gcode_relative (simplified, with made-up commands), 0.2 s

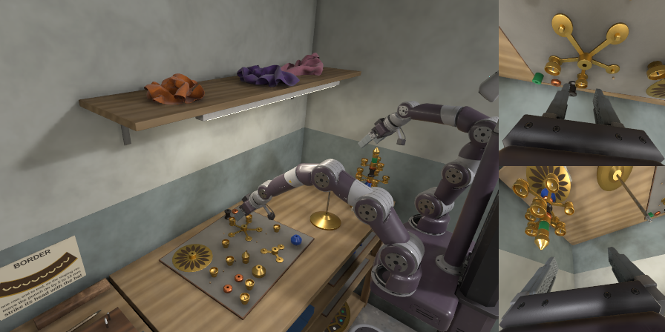R 372 -271 378, 59 -15 -79, 25 97 0, 94. L 689 214 85, 61 2 -79, -4 100 0, 45. Base. Camera -61 1011 843, 60 -67 -43, -74 -67 2

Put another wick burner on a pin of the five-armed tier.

T1 G91 G1 X-0.1 Y0.4 Z0.1
T2 G91 G1 X-9.9 Y41.6 Z-2.2 A-0.1 B0.0 C4.0 S45.2
